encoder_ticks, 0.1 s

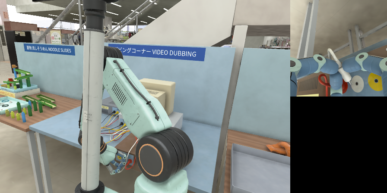R joints -72 47 121 -58 46 115, 201 287 24, 42 -40 -81, 90 29 33, 6, tips 0 -9 131, 12 8 132, -9 1 131. Torso joints 295. Base. Camera -411 -118 622, 87 40 -29, 43 -90 4
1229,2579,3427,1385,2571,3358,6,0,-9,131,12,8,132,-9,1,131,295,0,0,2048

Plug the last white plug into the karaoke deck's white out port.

1237,2585,3418,1372,2575,3357,0,0,-3,127,-1,-1,123,1,0,124,295,0,0,2048
